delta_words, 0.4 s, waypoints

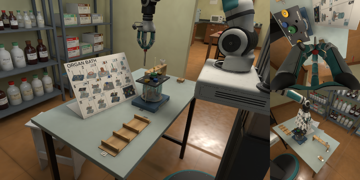R 76 227 1104, 0 100 1, 23 -1 97, 16, tips 0 -15 146, 15 -5 147, 10 13 146, -9 13 146, -15 -5 147. Base. Camera 552, 2 43 90, 100 -5 0

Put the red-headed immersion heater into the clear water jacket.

R right 6 down 8 near 115 ccw 6 close 15t500512494i482506489m489486489r510485489l518507489 B500500500
